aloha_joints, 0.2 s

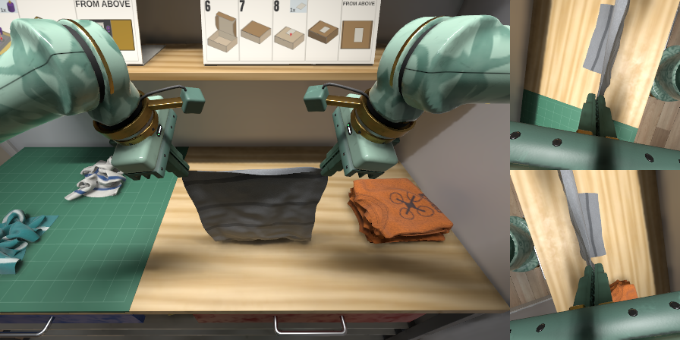R joints 122 46 -98 125 118 -88 15, 440 -131 1106, 32 19 -93, 95 -1 33, 2. L joints 92 43 -65 126 122 -118 28, 439 134 1104, 32 -19 -93, -95 0 -33, 2. Torso joints 326. Base. Head 0 43. Camera 154 0 1367, 73 0 -68, 0 -100 0
[1.608, 0.755, -1.127, 2.194, 2.138, -2.066, 0.483, 0.02, 2.129, 0.800, -1.718, 2.185, 2.063, -1.528, 0.256, 0.02, 0.326, 0.000, 0.000, 0.000, 0.001, 0.750]

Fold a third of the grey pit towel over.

[1.540, 0.781, -1.159, 2.249, 2.202, -2.045, 0.525, 0.03, 2.076, 0.813, -1.754, 2.243, 2.115, -1.509, 0.282, 0.03, 0.326, 0.000, 0.000, 0.000, 0.002, 0.751]
